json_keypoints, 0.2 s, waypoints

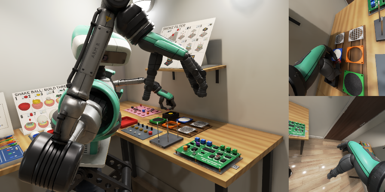R 299 -434 383, 0 -1 -100, 100 0 0, 96, tips 15 -12 123, 21 106 124, 4 106 125, -13 107 122, -28 104 102. L 412 390 97, 5 10 -99, -94 34 -1, 5, tips 18 -32 107, 18 -60 108, 7 -45 64, -10 -42 58, -22 -41 52. Base. Camera 216 -901 486, 4 98 -21, 99 -6 -9
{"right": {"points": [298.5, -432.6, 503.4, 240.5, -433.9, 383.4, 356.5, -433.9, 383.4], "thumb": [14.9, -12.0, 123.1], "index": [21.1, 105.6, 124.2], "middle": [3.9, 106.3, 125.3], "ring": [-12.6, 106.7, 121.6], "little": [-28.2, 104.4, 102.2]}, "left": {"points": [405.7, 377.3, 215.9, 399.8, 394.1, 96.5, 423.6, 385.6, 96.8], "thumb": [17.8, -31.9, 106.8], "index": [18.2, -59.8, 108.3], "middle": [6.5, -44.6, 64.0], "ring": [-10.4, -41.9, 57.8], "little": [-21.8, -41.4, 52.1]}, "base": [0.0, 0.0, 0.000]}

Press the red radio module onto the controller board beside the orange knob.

{"right": {"points": [298.8, -432.9, 503.8, 241.0, -434.1, 383.7, 357.0, -434.1, 383.8]}, "left": {"points": [444.5, 325.6, 218.6, 440.1, 340.3, 99.2, 459.3, 334.5, 99.5], "thumb": [18.3, -35.3, 104.2], "index": [19.1, -54.7, 105.9], "middle": [6.5, -44.6, 63.9], "ring": [-10.6, -42.1, 57.6], "little": [-21.1, -40.6, 52.6]}, "base": [0.1, -0.1, 0.000]}
